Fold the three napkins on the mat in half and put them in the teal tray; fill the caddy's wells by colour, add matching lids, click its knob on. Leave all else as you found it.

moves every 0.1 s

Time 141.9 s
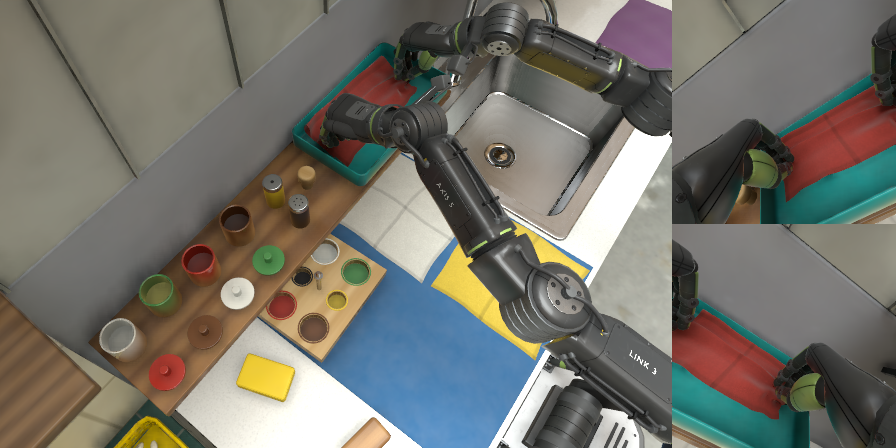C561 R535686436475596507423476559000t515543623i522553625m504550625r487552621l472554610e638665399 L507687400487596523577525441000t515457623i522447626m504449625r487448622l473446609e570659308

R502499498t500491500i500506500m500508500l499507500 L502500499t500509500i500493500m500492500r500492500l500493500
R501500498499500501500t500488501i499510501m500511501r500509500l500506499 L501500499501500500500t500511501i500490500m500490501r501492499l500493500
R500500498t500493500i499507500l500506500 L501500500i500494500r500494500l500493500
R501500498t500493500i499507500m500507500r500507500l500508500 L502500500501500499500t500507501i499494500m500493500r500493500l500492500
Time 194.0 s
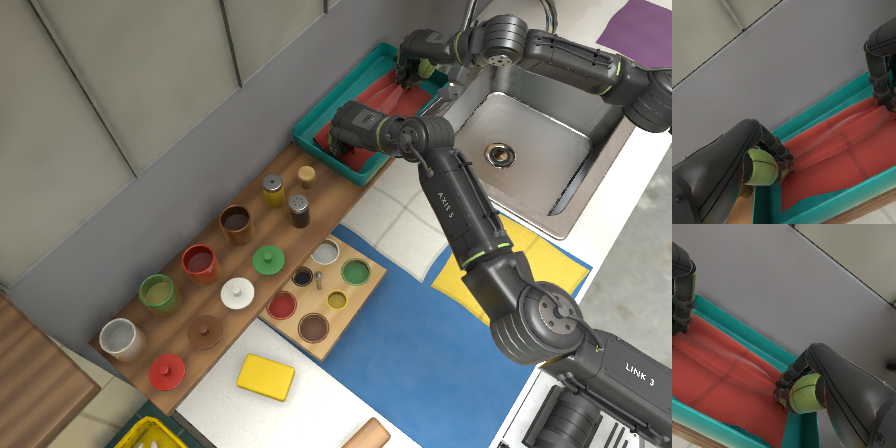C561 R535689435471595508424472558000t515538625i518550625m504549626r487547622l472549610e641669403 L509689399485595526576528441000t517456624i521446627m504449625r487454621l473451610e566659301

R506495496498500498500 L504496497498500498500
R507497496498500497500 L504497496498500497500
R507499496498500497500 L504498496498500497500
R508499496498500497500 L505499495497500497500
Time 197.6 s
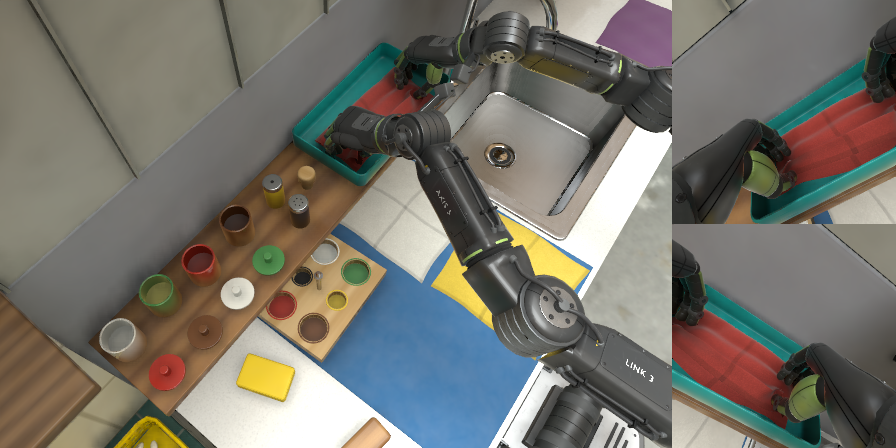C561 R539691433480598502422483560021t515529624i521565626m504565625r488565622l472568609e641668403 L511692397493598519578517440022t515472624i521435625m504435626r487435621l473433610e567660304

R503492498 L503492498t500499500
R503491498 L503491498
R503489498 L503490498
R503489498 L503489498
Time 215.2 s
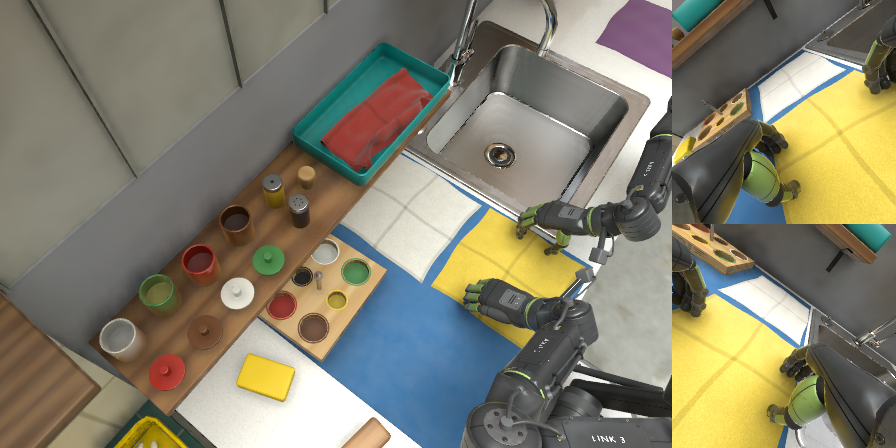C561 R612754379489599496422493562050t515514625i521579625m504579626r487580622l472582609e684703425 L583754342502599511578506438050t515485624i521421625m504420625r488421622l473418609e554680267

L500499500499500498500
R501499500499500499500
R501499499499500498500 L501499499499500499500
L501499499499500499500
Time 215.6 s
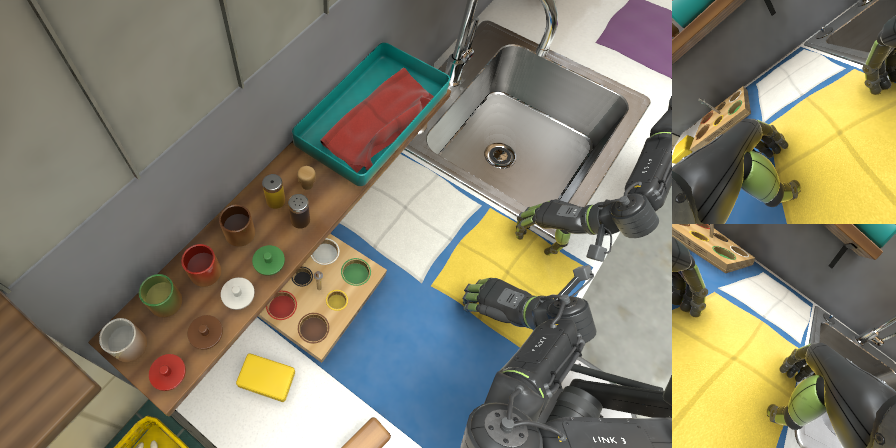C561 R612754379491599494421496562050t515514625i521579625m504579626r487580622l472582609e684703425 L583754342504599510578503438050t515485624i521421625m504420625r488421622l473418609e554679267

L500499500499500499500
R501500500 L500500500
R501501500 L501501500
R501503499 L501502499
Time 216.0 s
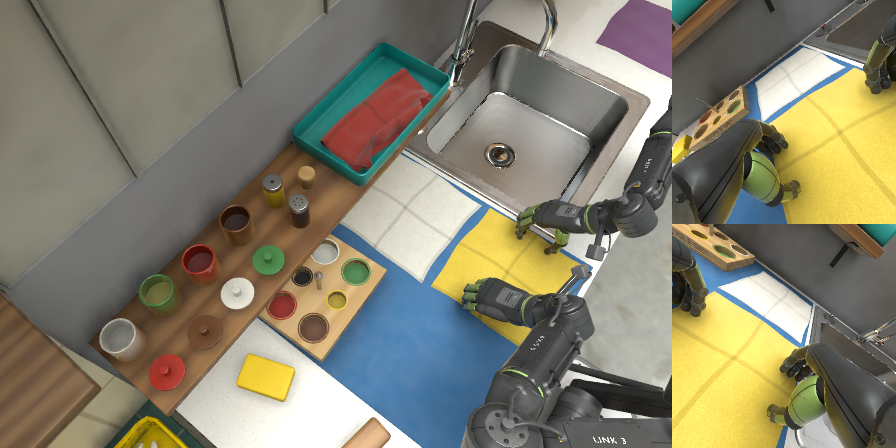C561 R612754379492599494421497562050t515514625i521579625m504579626r487580622l472582609e684703425 L583754342505599509578502438050t515485624i521421625m504420625r488421622l473418609e554679267

R501504499 L501503499
R500504499 L501504499
R500503499 L501504499e500500504
R501502499 L501503499
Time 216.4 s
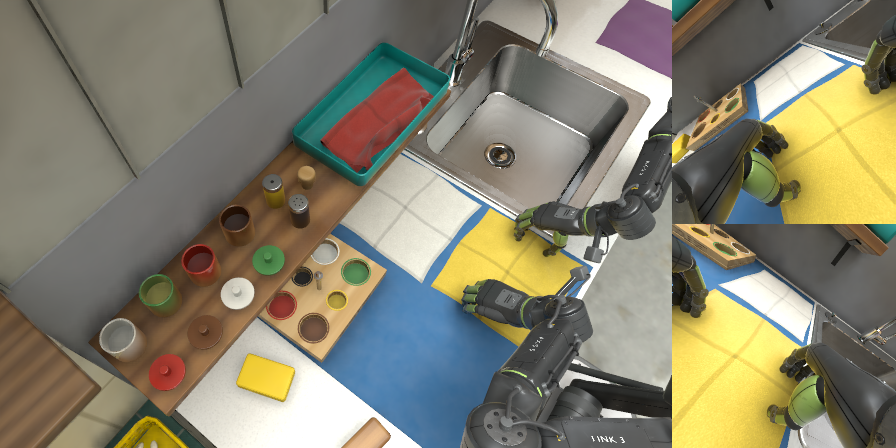C561 R611756379492599494421497562050t515514625i521579625m504579626r487580622l472582609e684704425 L583756342505599509578501438050t515485624i521421625m504421625r488421622l473418609e554680267

L501502500
R501503500
hold
Rt501500500 Lt502501501
Lm501500500
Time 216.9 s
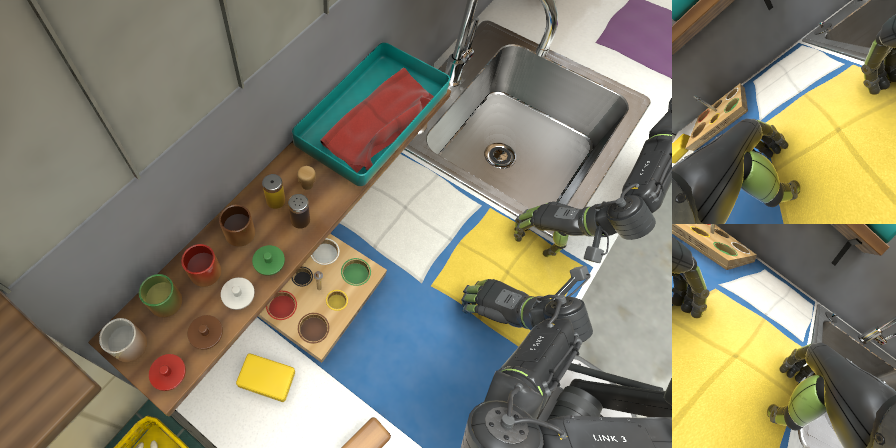C561 R611756379492599494421497562050t515514624i521579625m504579625r487580622l472582609e684704425 L583756342505599509578501438050t514486624i521421625m504420625r488421622l473418609e554679268

R501503500500500500500
hold
Rt501501500i500499500m500499500r500499500l500498500 L501502499501500501500t502499500i500501500m500501500r500501500l500502500
Rt501505500i500495500m500495500r500495500l500494500 Lt501495500i500505500m499505500r500505500l500505500
Rl500494500 Ll500505500
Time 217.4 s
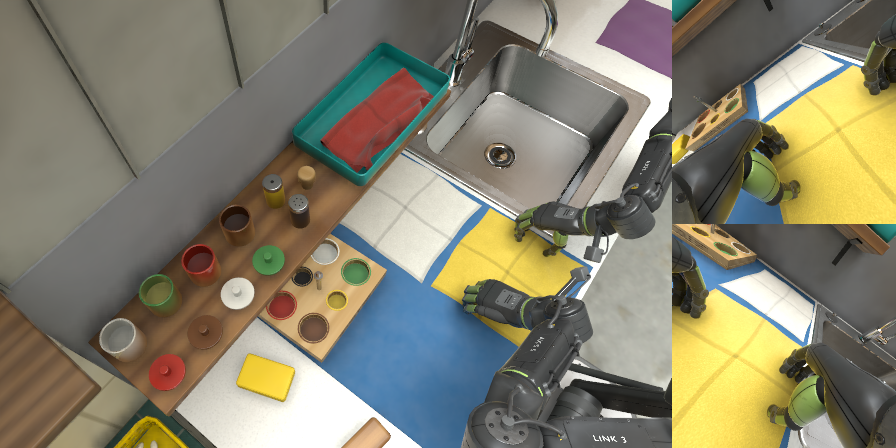C561 R611756379492599494421498561048t515514624i521576625m504578625r487577622l472577609e684704425 L583756342505599509578502438047t514485624i521423625m504423625r488423622l473422609e554679268

Ri500495500m500495500r500495500l500494500 Lt501495500i500505500m500505500r500505500l500505500
Rt500505500i500495500m500495500r500494500l500494500 Lt501495500i500505500m500505500r500505500l500505500
Ri500495500m500495500r500494500l500494500 Lt501495500i500505500m500505500r500505500l500505500
Rt500501500i500496500m500494500r500494500l500495500 Lt501495500i500505500m500505500r500505500l500505500
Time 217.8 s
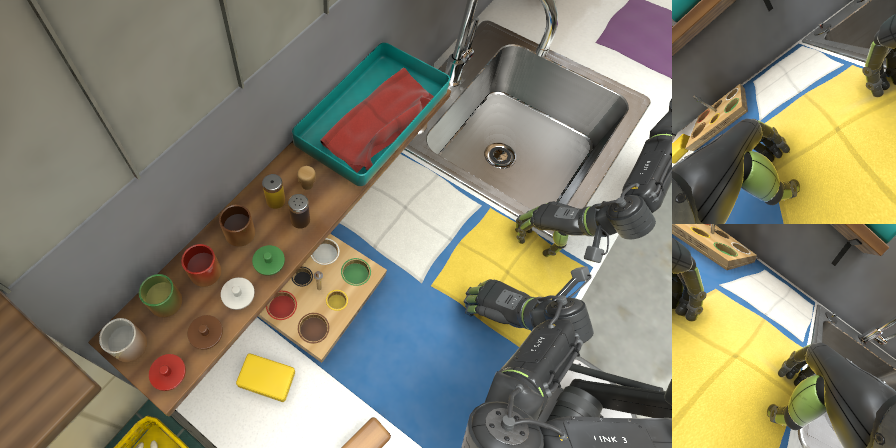C561 R611756379492599494421497561044t515514625i521571625m504577626r487570622l472571609e684704425 L583756342505599509578502438040t514484625i521429625m504429625r488429622l473427609e554679268

Ri500496500m500499499r500494500l500495500 Lt501494500i500505500m500505500r500505500l500505500
Ri500496500r500494500l500495500 Lt501493500i500505500m500505500r500505500l500505500
Ri500496500r500494500l500495500 Lt501498500i500505500m500505500r500505500l500505500
Ri500495500r500494500l501495500 Li500506500m500505500r500506500l500505500
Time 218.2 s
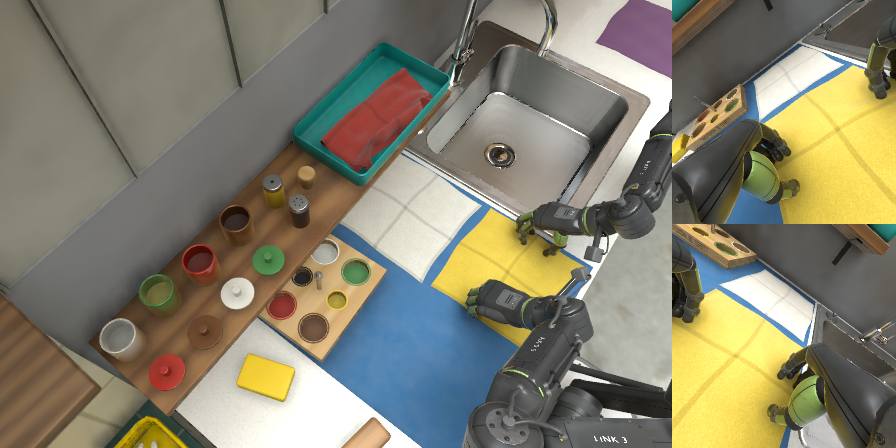C561 R611756379492599493421498561041t515515624i521565625m504576625r487562622l472564609e684704425 L583756342505599509578502438033t514484625i521436626m504436625r488436622l473435609e554679268

Ri500495500r500494500l501495500 Li500506500m500505500r500506500l500505500
Ri500495500r500494500l500495500 Li500506500m500505500r500506500l500505500
Ri500495500r500494500l500496500 Li500506500m500505500r500506500l500505500
Ri500495500r500494500l500496500 Li500506500m500505500r500506500l500505500
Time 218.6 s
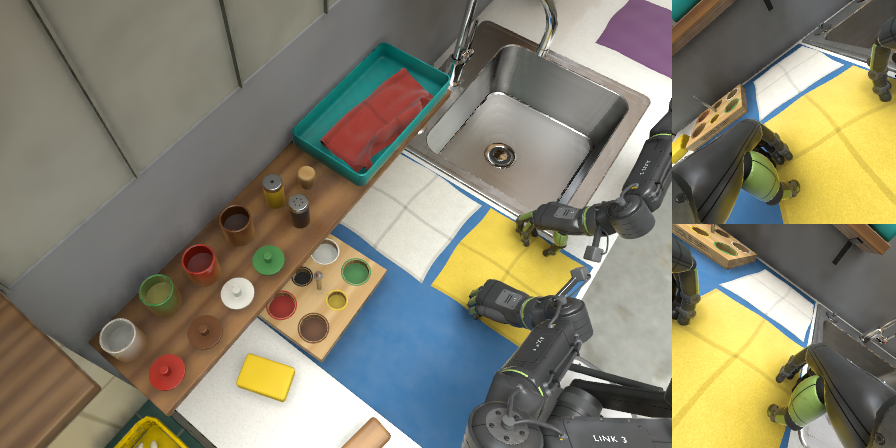C561 R611756379492599493421498562038t515515624i521559625m504576625r487554622l472558609e684704425 L583756342505599509578502438027t514485625i521444626m504442625r488444622l473441609e554679268

Ri500495500r500494499l500495500 Li500506500m500505500r500506500l500505500
Ri500495500r500494499 Li500506500m500505500r500506500l500505500
Ri500495500r500495500l500495500 Li500507499m500506500r500506500l500505500
Ri500494500l500495500 Lt501485498m500503499l500506500
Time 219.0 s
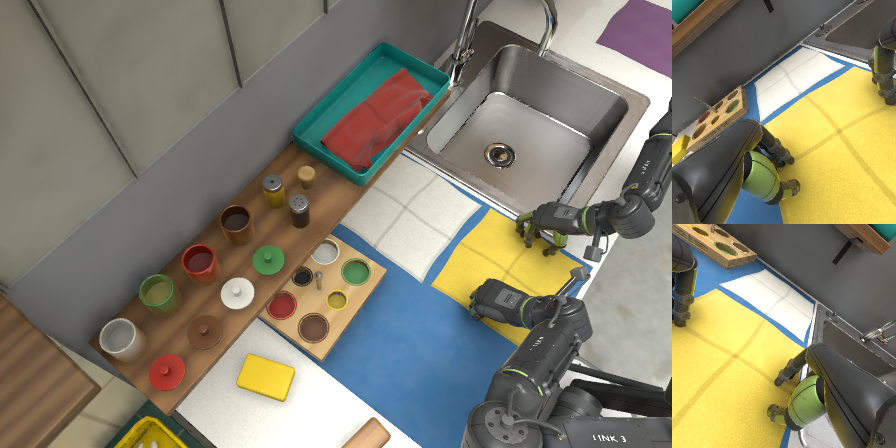C561 R611756379492599493421498561035t515514624i521553626m504576625r487548622l472552609e684704425 L582756343504599510578503438019t514483625i521452625m504446626r488451622l473447609e554679268

Ri500494499 Lt502472494i499511495m501506497
Rt500506500r500502500l500499500 Lt504464488i498515493m501509495
Rt501520497i499494497m500497499r500511500l501510500 L502502498t503471489i498515493m501510496
Rt503532493i498488495m500493499 Lt504477490m500507497
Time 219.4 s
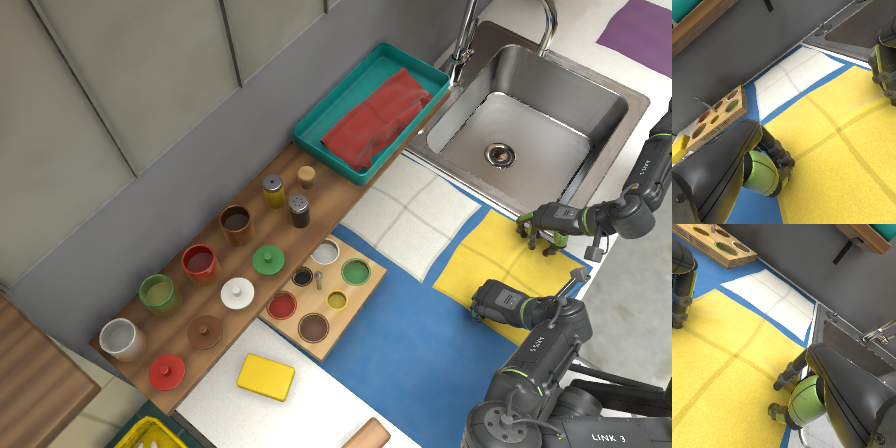C561 R612756378492599493421498561023t515521624i520545623m504574624r487553622l472555609e684704425 L583757342504599510578503438000t514461621i521455624m505453622r488452622l473451609e554680268

Rt504540488i498485493m500490498r500507500l500507500 Lt501503504i500499501m499499503
Rt503527490i499487494m500490499r501500500l500499500 Lt502501504m499500503
R502501499t503522491i500484492m500490499r500496500l500496500 Lt502499502m500500502
Rt504521491m500492499r500495500l500495500 Lt501495501
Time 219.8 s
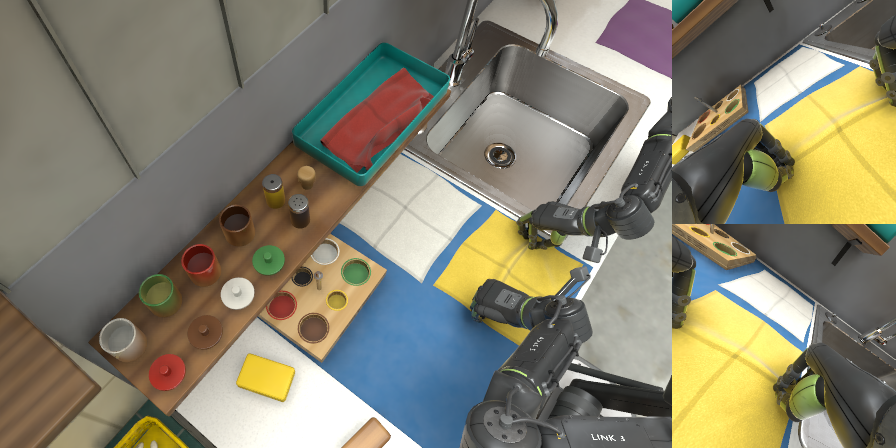C561 R611756379492599494421497562001t513538621i521544623m505564623r488553622l472556609e684704425 L583756343504599510578503438000t514462624i521453625m504454625r488453622l473451609e554680268

R501499499500500500500t505523490i498485492m500493499r500495500l500495500 L501499499500500500500
Rm500495499r500496500l500496500 Lt501494500
Rt505523490m500495499r500497500l500497500 Lt501493499
Rl500498500 Lt501492499
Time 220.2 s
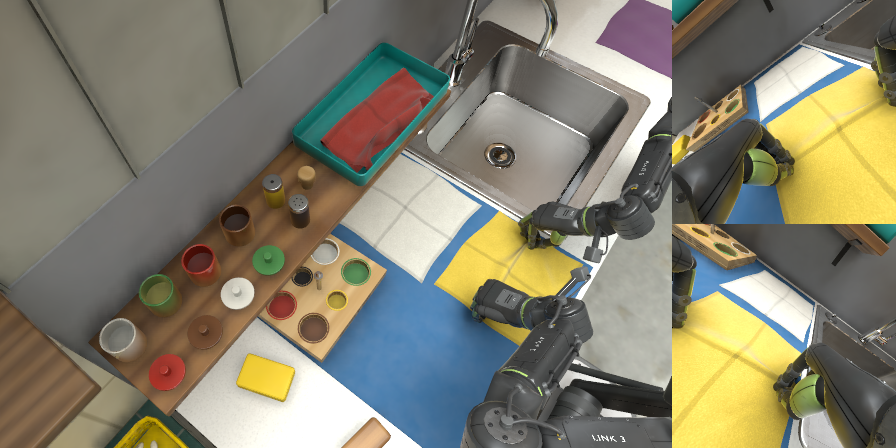C561 R611756379492599494421497561000t513542621i521546624m505560623r488548621l472551609e684704425 L583756342504599510578503438000t514460625i521452625m504453625r488453622l473451609e554679268

Rt506522490m500496499r500499500l500498500 Lt502487495i499507497m500503498
Rm500496499r500499500 Lt504474489i498514494m501507497
Rt507520491 Lt506464480i497520490m501510494
Lt506465482
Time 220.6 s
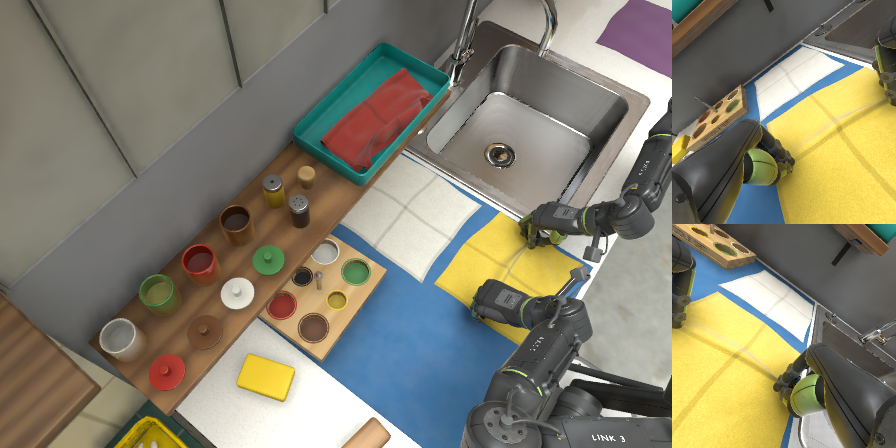C561 R611756379492599494421497562000t511544620i521545624m504560623r488547621l472549609e684704425 L582756342504599510578503438000t514457624i522452625m506453625r488453622l473451609e554680268

Li497518491
Rm500495499 Lt505467482m498510495
hold
hold
Rm500494498
hold
hold
hold
hold
hold
Rt508519491
hold
hold
hold
Rt508518490
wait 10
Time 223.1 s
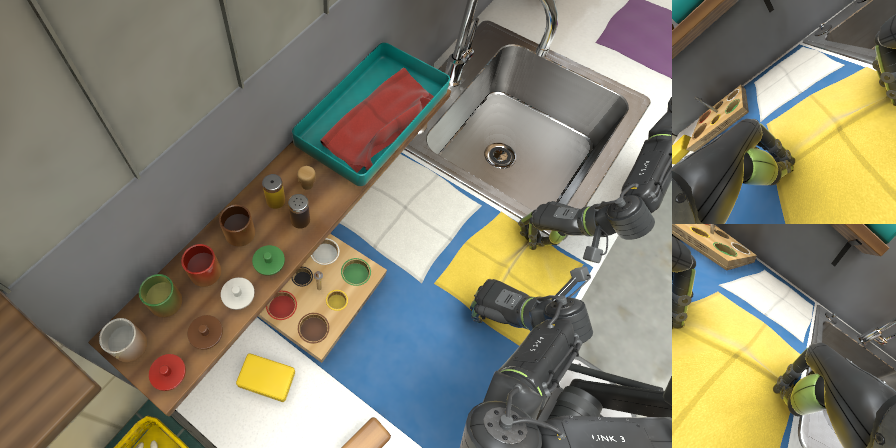C561 R611756379492599494421497561000t511547620i520542623m504561624r488547621l472549609e684704425 L582756342504599510578503438000t515457624i522452625m507453625r488453622l473451609e554680268

R501501500t507517492 L501497500
R501502500499501499500t506509496i499496497m500498499r499507502l498505501 L501495500t504468483m498509495
Rt505486503i501518504m500511501r498521503l497521503 L501494500t502482491i499505498m497500498r499491501l497492502
Rt504466505i502534504m500517502r499532502l499529501 L501494500t500510500i500486502m496483501r498475502l497477503
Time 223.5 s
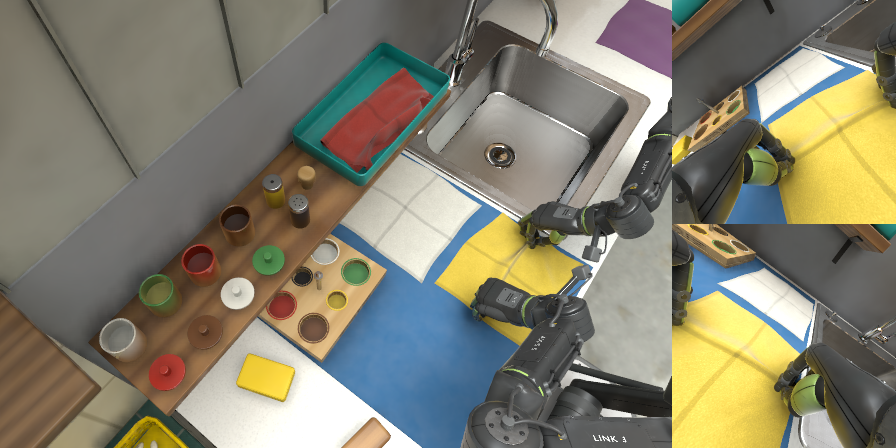C561 R611756379493600493422498562000t511543620i520549624m504565624r487555622l469563612e684704425 L583754343504599510578503438000t515456624i523449626m506450626r487447623l471446611e554679267

Rt503464505i501533503m500519502r499533500l502528499 L500495499t500531501i499468501m497467500r499466501l499469501
R499501501t502476502i500525500m500519501r502527498l503516498 Lt500534501i499472500m499468501r501477499l501477499
Rt502487500i500524498m501514500r502519497l502508498 L500499500i499480499m499483499r502491498l500486497
R499502501t502491500i500520498m501512500r502508498 Li499492498m499492498r501495498l502493498
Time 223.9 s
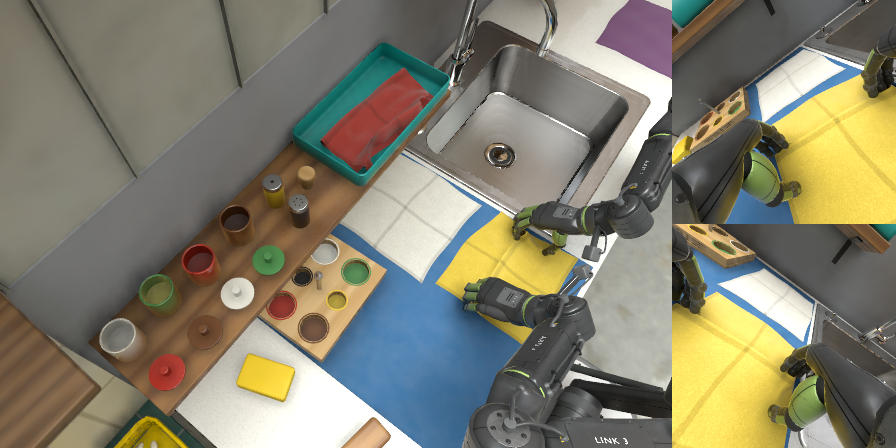C561 R611756379492600493422498562057t514513624i521586625m504585625r488588620l472585610e684704425 L582754343504599510578503438055t515488624i521419626m504418626r488420622l470417610e554678267

Rt502492500i500505500r500500501 L501499500m500498499
R501502499t502493500i500495501r499496502 Li500498500
Rt502493500m499501501r499496501 L501498500501500501500
Rt502493500m499500501r499497500
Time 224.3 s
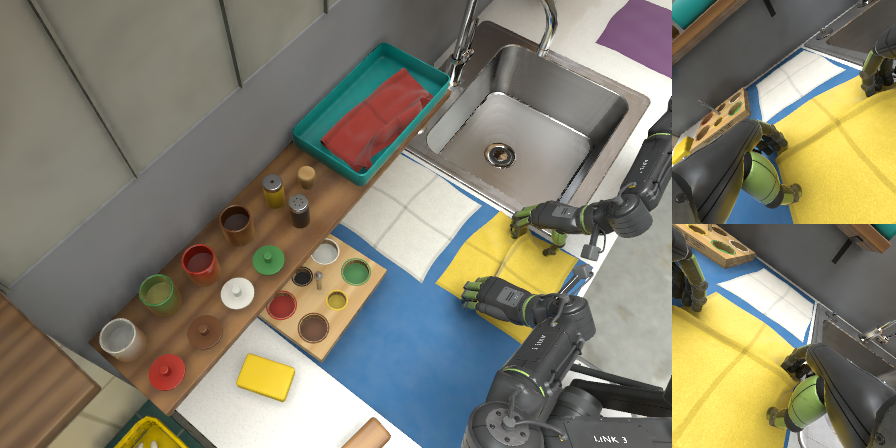C561 R611756379492599493422498562062t515510624i521584625m505589625r488585621l472586609e684704425 L582753343504599510578504438059t515490624i521416626m504416625r488416621l473414609e554678267

Rt501504500r500496500l500498500
R501502499t501513500i500496500m500498500 L500499500
Rt501521498i500492500m500495500 L500499500500500501500
R500502500t501523497i500491499m500493500 L500499500
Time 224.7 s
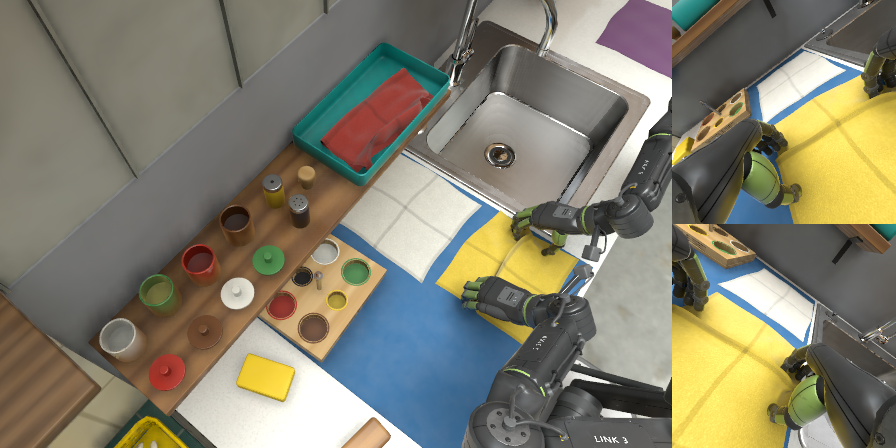C561 R611756379492599493422498562047t516521623i521578625m504588625r488582622l472584609e684704425 L582753343503599510578504438059t515490624i521417626m504416625r488416621l473414609e554678267

Rt501516498m500493500r500497500l500498500 L500500500
Rt500504500i500496500m500492500r500494500l500494500
Rt500498501i500499500r500493500l500493500 L500499500501500501500
R502501498t499496501
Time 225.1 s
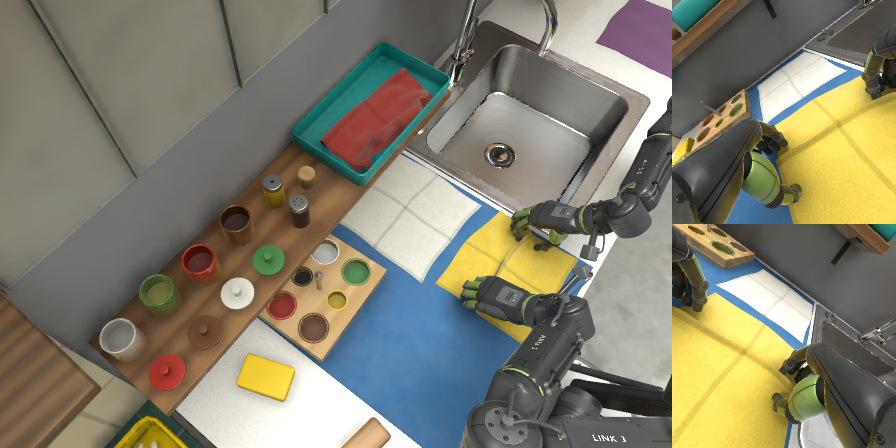C561 R610756380492599494422497562035t516530623i521573625m504585625r488576622l472577609e684704425 L582754343502599511578505438059t515490624i521417626m504416625r488416621l473414609e554679267

Rt499496501i500501500r500497500l500497500
Rt499496501 L501499500
R502499499500500500500t500496501i500502501
R502497499500500501500t500496501r500499500 L500499500
